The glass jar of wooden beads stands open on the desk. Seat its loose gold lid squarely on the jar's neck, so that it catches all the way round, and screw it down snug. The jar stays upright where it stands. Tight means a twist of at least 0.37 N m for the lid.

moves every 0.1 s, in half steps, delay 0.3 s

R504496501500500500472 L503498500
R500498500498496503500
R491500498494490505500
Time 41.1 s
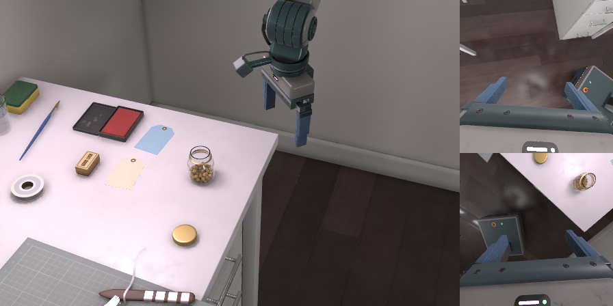C542 R525701491500600500458500591110e563606564 L527726294469590530557493582110e619702320

R481506495488480509500
R470510493486472512500
R462512491484466515500e544646531
R451518488485460519500e554710521
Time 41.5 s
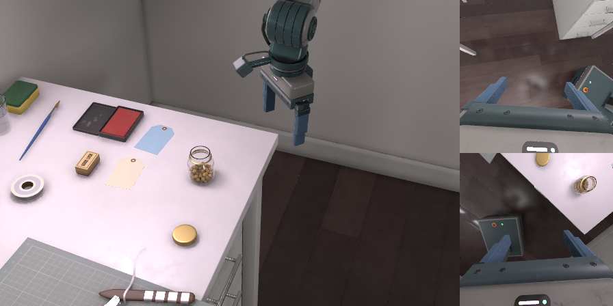C542 R523701491499600498455501589089e564609565 L527726293469590530557493582110e619702320

R445526480484454521500
R439534481490452523500
R434538478494452521500
R434544475498454519500
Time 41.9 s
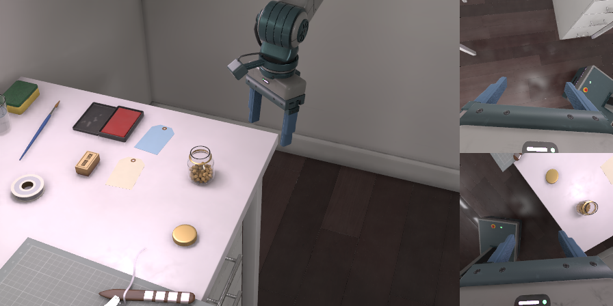C542 R516704489492599487437505578082e570630570 L527726293469590530557493582110e619702320

R432550474504454515500
R433558476508454513500
R431562478510456510500
R433566479512456507500
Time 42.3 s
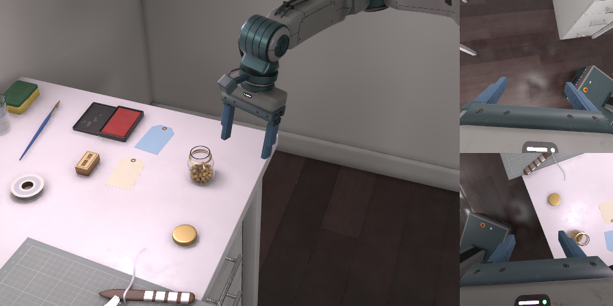C542 R505711486485597480418499557082e574666564 L527726294469590530557493582110e619702320

R433570479515458504500
R435576480517456501500
R436580482518456499500
R438582483520454497500
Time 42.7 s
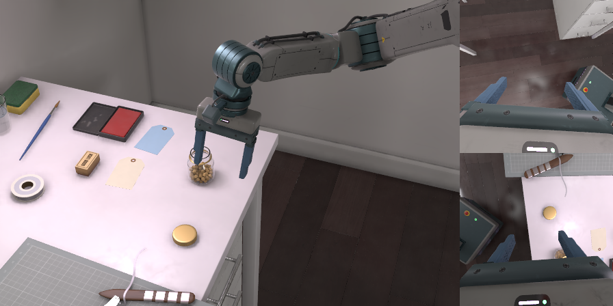C542 R494720482485597480407493536082e572691545 L527726294469590530557493582110e619702320

R442582484522454494500
R448580486522452491500
R456576489522454491500
R466562492519460492500
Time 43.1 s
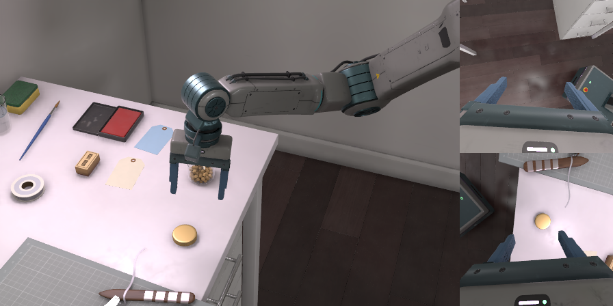C542 R481736479491599487401492507082e567704524 L527726293469590530557493582110e619702320

R476544495515470494500
R488522496
hold
R500500500
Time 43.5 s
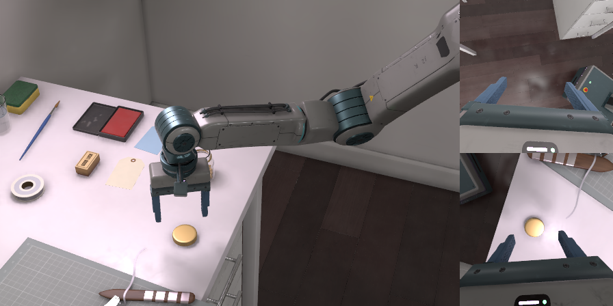C542 R474748477499600497402498480082e561708507 L527726293469590530557493582110e619702320

hold
R502498501500500500500
hold
R504502501500500500494
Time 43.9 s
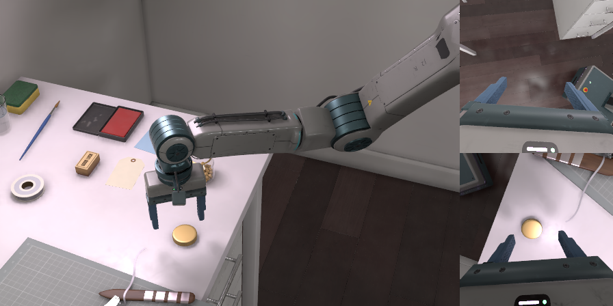C542 R473750476500600500403500475082e559708502 L527726293469590530557493582110e620702320

R508512503
R514526505
R517542508
R515550506
R511546506
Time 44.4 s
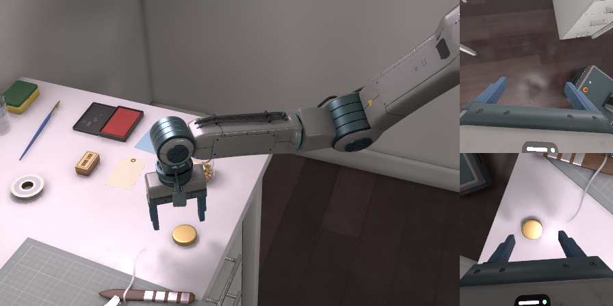C542 R473752477500600500403500475082e559708502 L527726293469590530557493582110e619702320

R506536502
R504526501
R503518500
hold
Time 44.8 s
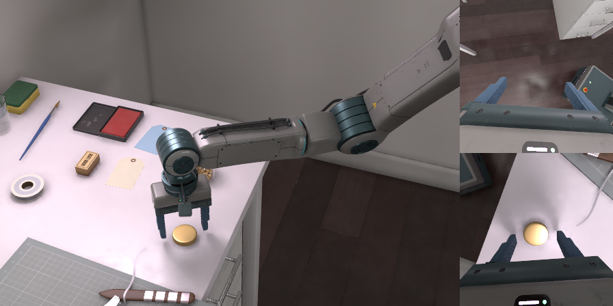C542 R475760478500600500403500475076e562710503 L527726293469590530557493582110e619702320

hold
hold
R503498500500500500460
R503498500500500500460
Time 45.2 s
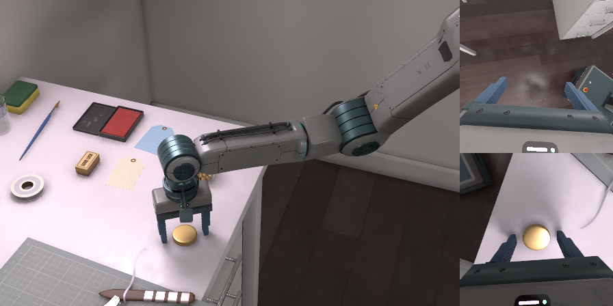C542 R475763478500600500403500476076e563711502 L527726293469590530557493582110e619702320

R503498500500500500460
hold
R500496500500500500460
R500496500500500500490
R500496500500500500490
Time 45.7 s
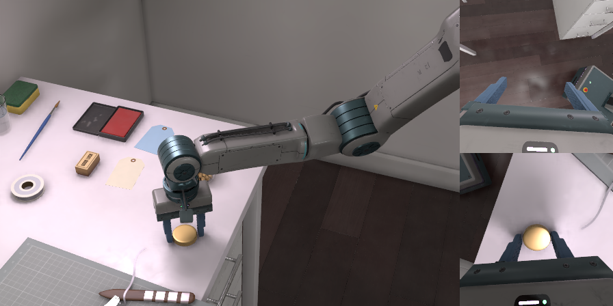C542 R475764478500600500403500476050e563711502 L527726293469590530557493582110e619702320

R503498500500500500490
hold
hold
hold
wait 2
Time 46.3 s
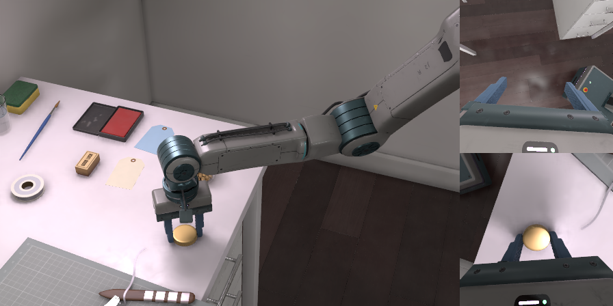C542 R475764478500600500403500476050e563711502 L527726293469590530557493582110e619702320

hold
R502496501
R503494500
hold
R503494500
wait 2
R503482502
R503462502500498500500
R504432508500486500500
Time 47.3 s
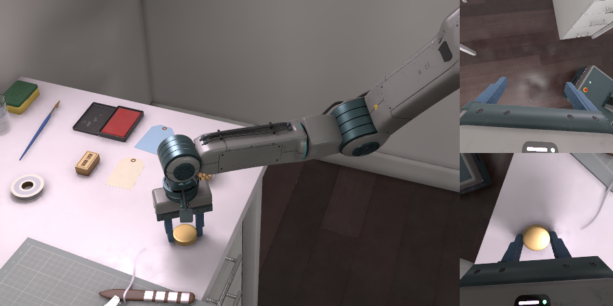C542 R475763478500600500403500476050e563711502 L527726293469590530557493582110e619702320

R505406516500472500500
R507384533500450500500
R510374550500434500500
R516392582500422500500
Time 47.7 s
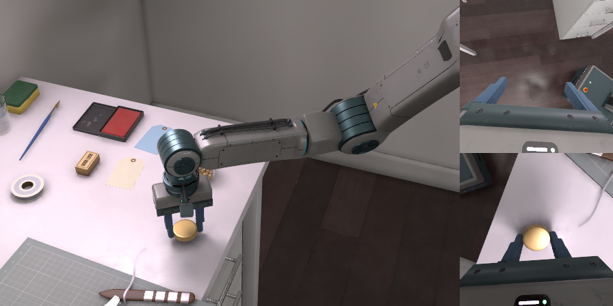C542 R475758478500600500404500474050e562710504 L527726293469590530557493582110e619702320

R522420610500418500500
R528458635498416499500
R530482643498416499500
R527498636498426499500
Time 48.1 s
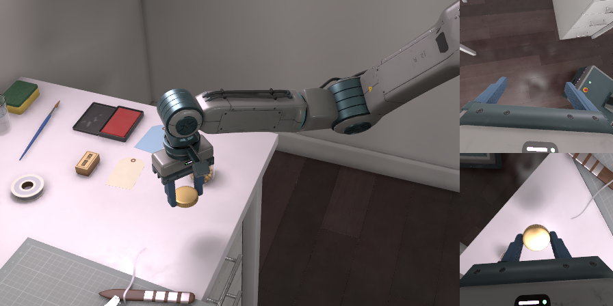C542 R477739485500600500418500443050e560704515 L527726293469590530557493582110e619702320

R525504619500438500500
R520504593500454500500
R516504565502470501500
R509500534502484501500
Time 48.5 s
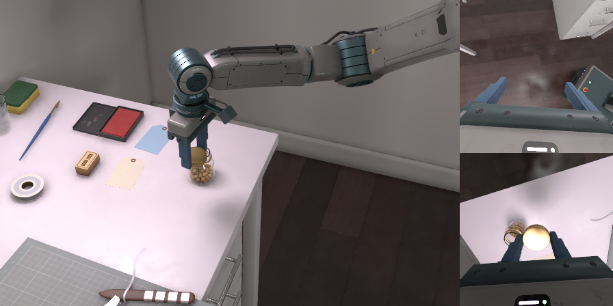C542 R481734509500600499454500411050e566693538 L527725294469590530557493582110e620702320

hold
R502496504
hold
hold
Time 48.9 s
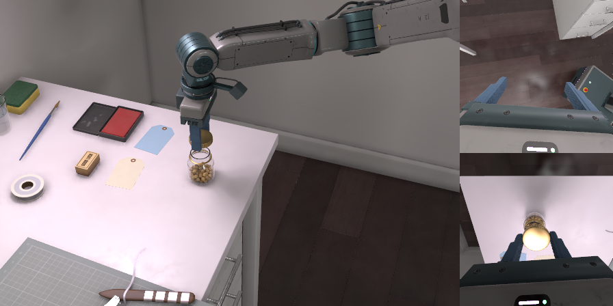C542 R483736522500600500475500403050e570685549 L527726294469590530557493582110e619702320

hold
R502508501
R499520502
R496532502
R496536502
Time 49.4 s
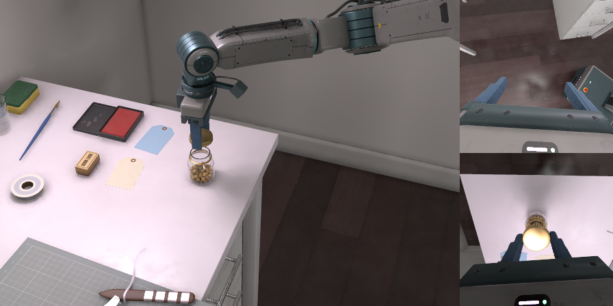C542 R483736522500600500475500403050e570684550 L527726294469590530557493582110e619702320

R500530500
R503522500
R503516500
R503514500
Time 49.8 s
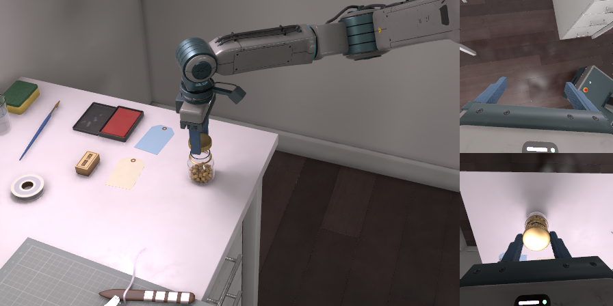C542 R483740523500600500475500403050e570687547 L527726294469590530557493582110e619702320

R503514500
R503512500
R503508500
hold
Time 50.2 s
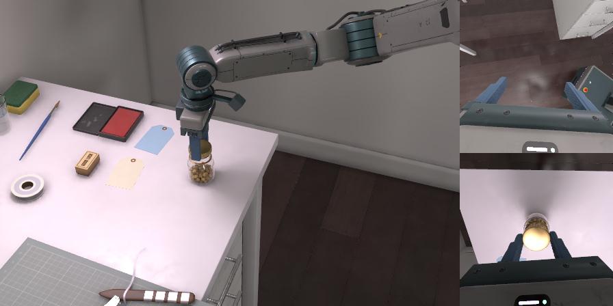C542 R483745523500600500475500403050e571689546 L527726294469590530557493582110e619702320

hold
hold
hold
hold
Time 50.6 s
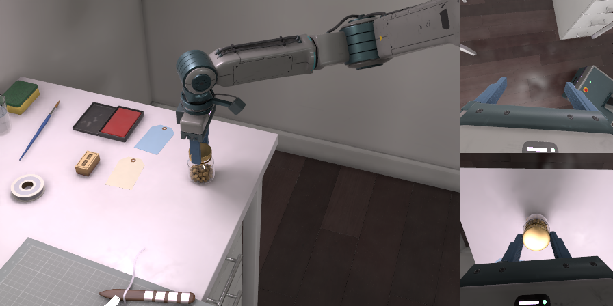C542 R482747523500600500475500403050e571690545 L527726294469590530557493582110e619702320

R503500500500502500500
R503504500500508500500
R503510500500524500500
R503514500500544500500
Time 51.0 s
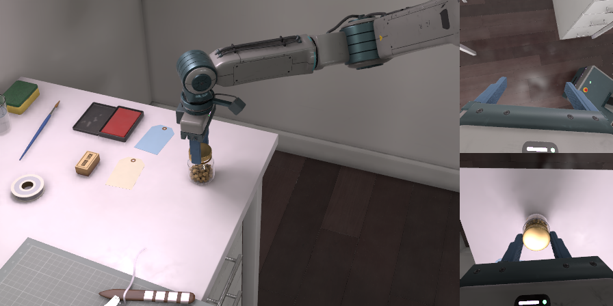C542 R483747523500600500475500403050e571690545 L527726294469590530557493582110e619702320

R503518500500568500500
R503518500498592499500
R503520500498594499500
R503520500498578499500
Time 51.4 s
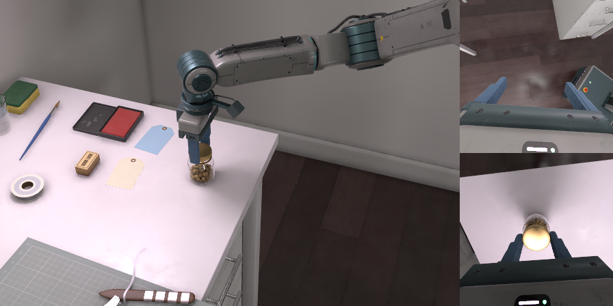C542 R483747523500600500461500408050e571690545 L528725293469590530557493582110e619702320

R501522498500558500500
R501522498500546500500
R503522500498542499500
R503522500498542499500
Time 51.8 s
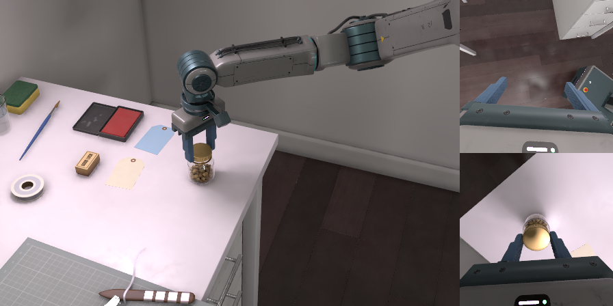C542 R483747523500600500422500437050e571691544 L528726293469590530557493582110e619702320

R503522500497542500500
R503522500497554500500
R501522498497576500500
R501522498497600500500
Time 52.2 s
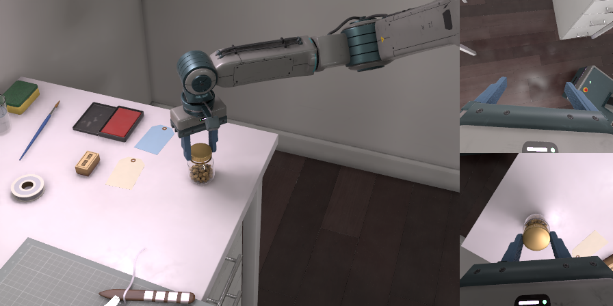C542 R483747523500600501409500459050e570691544 L528726293469590530557493582110e619702320

R501522498497614500500
R501522498497620500500
R501522498497620500500
R501524498499620502500
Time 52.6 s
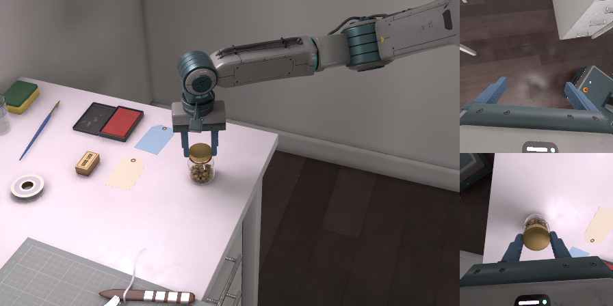C542 R483747523500600501400500494050e570691544 L528726293469590530557493582110e619702320

R501522498499620502500
R500522500499620502500
R500524500497618500500
R502522501497600500500
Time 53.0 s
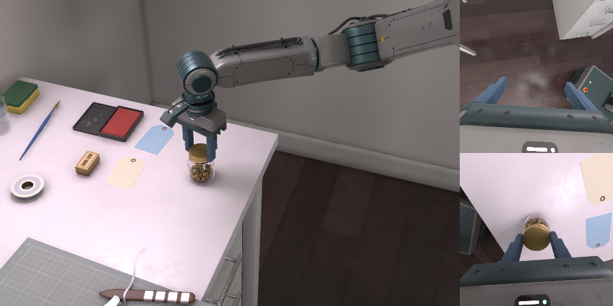C542 R483747523500600501425499566050e570691544 L528725293469590530557493582110e619702320

R500522500500574500500
R500522500500554500500
R500524500498544499500
R502524501497542500500
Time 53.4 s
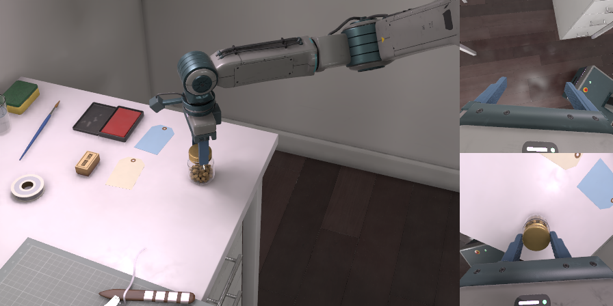C542 R483747523499600500473500596050e571691544 L528725293469590530557493582110e619702320

R502522501498542499500
R502522501500542500500
R500524500498560499500
R502524501497584500500
